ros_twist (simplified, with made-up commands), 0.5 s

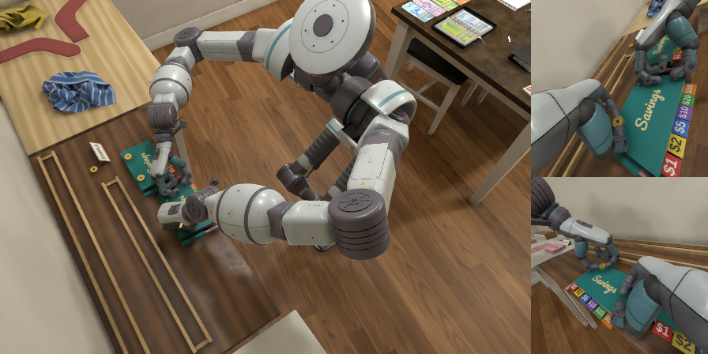R 644 -118 23, -18 62 -77, 96 30 1, 6, tips 27 40 132, 27 77 134, 9 54 91. L 726 3 26, 1 0 -100, -69 72 -1, 8, tips 24 -36 133, 27 -75 135, 9 -55 79. Camera 874 633 1218, -34 -43 -83, -80 60 1

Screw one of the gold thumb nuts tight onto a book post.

right_twist: {linear: {x: 0.000, y: 0.000, z: 0.000}, angular: {x: 0.00, y: 0.00, z: 0.00}}
right_gripper: {position: 0.007}
right_thumb: {thumb_x: 0.000, thumb_y: 0.000, thumb_z: 0.000}
right_index: {index_x: 0.000, index_y: 0.000, index_z: 0.000}
right_middle: {middle_x: 0.000, middle_y: 0.000, middle_z: 0.000}
left_twist: {linear: {x: 0.004, y: -0.006, z: 0.001}, angular: {x: -0.01, y: -0.01, z: -0.85}}
left_gripper: {position: 0.000}
left_thumb: {thumb_x: -0.001, thumb_y: 0.011, thumb_z: 0.005}
left_index: {index_x: -0.002, index_y: -0.007, index_z: 0.005}
left_middle: {middle_x: 0.000, middle_y: -0.002, middle_z: -0.002}
